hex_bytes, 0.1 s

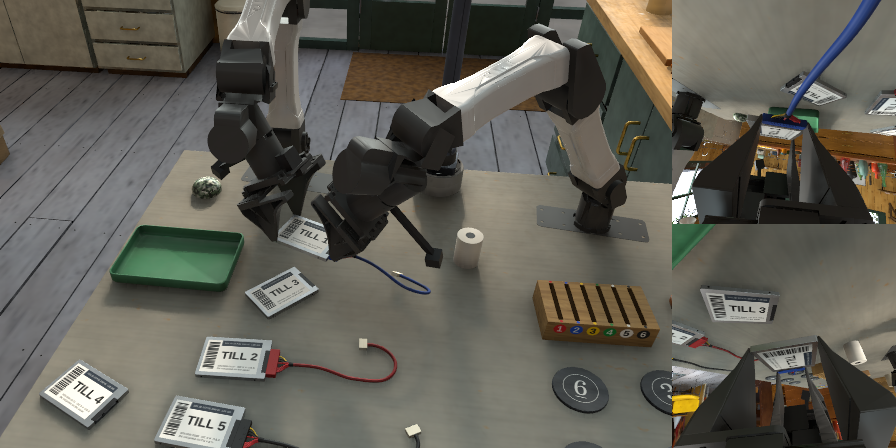R -85 588 753, 47 85 -24, 48 -1 88, 69. L 13 591 695, -59 73 34, -49 1 -87, 45. Camera 687, 0 62 79, 100 0 0

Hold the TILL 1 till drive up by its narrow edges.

7FD8078027F67FC8043748017F87FC81080B7F6893
